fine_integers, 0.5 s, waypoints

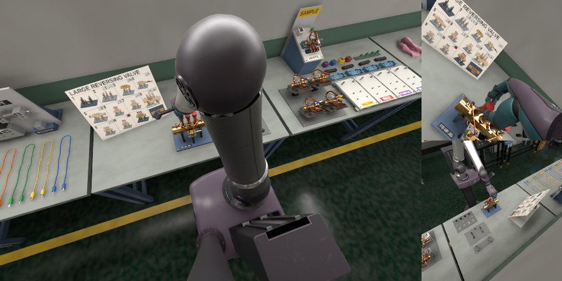R 469 141 221, 3 -1 -100, 99 17 2, 14, tips 16 31 124, 25 59 125, 7 61 125, -10 43 56, -22 42 51. Base. Camera 2 136 822, 44 -14 -89, -30 -95 0
46915,14148,22097,20082,23788,96,1449,1595,3060,12374,2499,5932,12520,749,6086,12498,-971,4335,5557,-2209,4210,5054,0,0,0

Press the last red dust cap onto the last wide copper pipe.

46819,14162,20276,20088,23785,93,18,2025,6174,11021,2114,4268,11814,559,4538,11725,-980,4357,5544,-2151,4131,5110,-3,15,2
